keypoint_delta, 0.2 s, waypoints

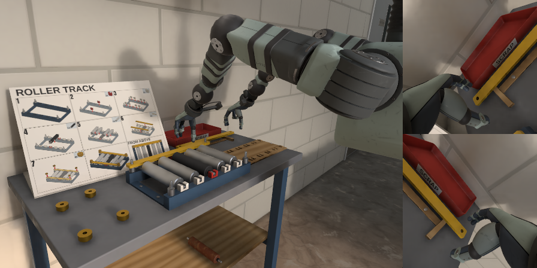R 152 318 1181, 0 100 -1, -70 1 71, 66, tips 12 0 104, 20 79 105, 6 79 105, -8 34 55. L -50 314 983, 0 100 -1, 70 -1 -72, 66, tips 12 0 105, 20 -78 105, 5 -78 106, -8 -34 55. Base. Camera 375, 1 29 96, 100 -2 0

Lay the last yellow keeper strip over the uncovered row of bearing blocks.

R500506501501500500499500499t500500500i500500500m500500500r500500500 L500508500496500504502499497t500500500i500500500m500500500r500500500 B499499500
